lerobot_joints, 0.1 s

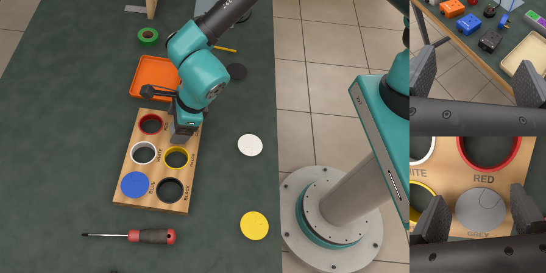R joints -10 54 77 144 -40 32, 738 -42 44, 31 1 -95, 2 -100 0, 74. L joints 19 4 144 17 -52 155, 423 499 196, 83 46 -31, 49 -87 3, 94. Camera 761 391 739, -11 -49 -86, -99 11 6
{"right_j1.pos": -10.3, "right_j2.pos": 53.5, "right_j3.pos": 77.2, "right_j4.pos": 144.3, "right_j5.pos": -39.5, "right_j6.pos": 32.1, "right_grip.pos": 78, "left_j1.pos": 19.4, "left_j2.pos": 4.0, "left_j3.pos": 144.4, "left_j4.pos": 16.8, "left_j5.pos": -51.8, "left_j6.pos": 155.3, "left_grip.pos": 100}

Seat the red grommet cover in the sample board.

{"right_j1.pos": -10.9, "right_j2.pos": 50.5, "right_j3.pos": 79.6, "right_j4.pos": 143.5, "right_j5.pos": -39.5, "right_j6.pos": 34.0, "right_grip.pos": 85, "left_j1.pos": 19.4, "left_j2.pos": 4.0, "left_j3.pos": 144.4, "left_j4.pos": 16.8, "left_j5.pos": -51.8, "left_j6.pos": 155.3, "left_grip.pos": 100}
